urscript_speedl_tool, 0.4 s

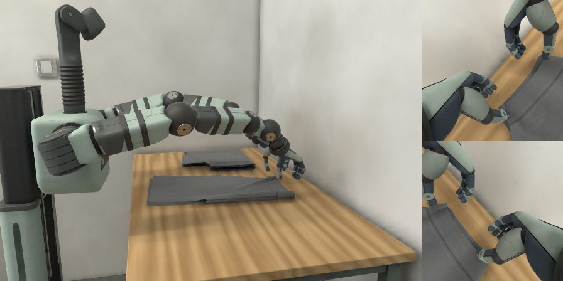R 253 348 1105, -4 98 20, 94 -3 34, 40, tips 13 13 104, 18 65 105, 3 65 105, -11 66 102. L 234 354 1215, 3 98 -21, -100 5 7, 44, tips 12 -11 104, 18 -68 105, 3 -68 105, -10 -69 103. Base. Camera 419, 0 20 98, 100 1 0

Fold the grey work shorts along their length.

speedl(in_tool([-0.003, -0.004, 0.006, 0.00, 0.00, 0.00]), a=5) # right
rq_move(129) # right
set_thumb([0.000, 0.000, 0.000]) # right
set_index([0.000, 0.000, 0.000]) # right
set_middle([0.000, 0.000, 0.000]) # right
set_ring([0.000, 0.000, 0.000]) # right
speedl(in_tool([-0.001, -0.002, 0.004, 0.00, 0.00, 0.00]), a=5) # left
rq_move(114) # left
set_thumb([0.000, 0.000, 0.000]) # left
set_index([0.000, 0.000, 0.000]) # left
set_middle([0.000, 0.000, 0.000]) # left
set_ring([0.000, 0.000, 0.000]) # left
set_base([0.000, 0.000, 0.000])
